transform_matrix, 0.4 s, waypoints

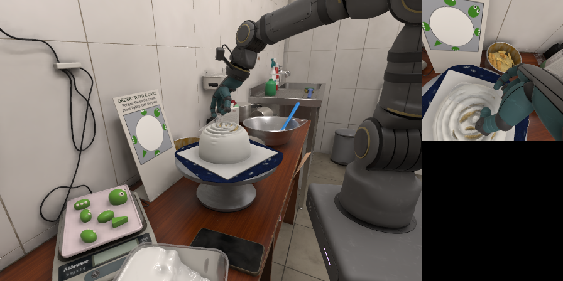R 425 -111 1027, 6 48 -88, 59 -73 -36, 23, tips 13 15 91, 14 64 92, 5 38 52. Base. Camera 324 469 1182, 20 -91 -35, -98 -20 -3
matrix: 0.809 0.585 0.061 0.425 0.492 -0.729 0.476 -0.111 0.323 -0.355 -0.877 1.027; gripper: 0.023; thumb: 0.013 0.015 0.091; index: 0.014 0.064 0.092; middle: 0.005 0.038 0.052
base: 0.000 0.000 0.000

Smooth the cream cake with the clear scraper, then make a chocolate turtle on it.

matrix: 0.316 0.911 -0.266 0.440 0.887 -0.184 0.423 -0.097 0.336 -0.369 -0.866 1.027; gripper: 0.008; thumb: 0.013 0.022 0.089; index: 0.015 0.057 0.090
